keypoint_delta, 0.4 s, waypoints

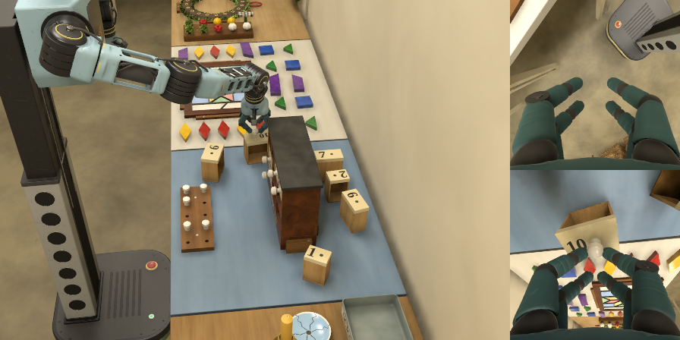R -2 1092 1535, 2 96 29, -100 1 2, 17, tips 19 -16 131, 19 17 131, -19 11 129, -19 -10 130. L -498 1079 1855, 8 99 -6, -62 0 -78, 30, tips 19 23 131, 19 -23 131, -19 -23 131, -19 23 131. Base. Camera 1215, 0 64 77, 100 0 0

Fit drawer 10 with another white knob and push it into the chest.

R499499499485500501515499500t500504499i500494498m500501500r500500500 L500500500497500497503500504t500500500i500500500m500500500r500500500
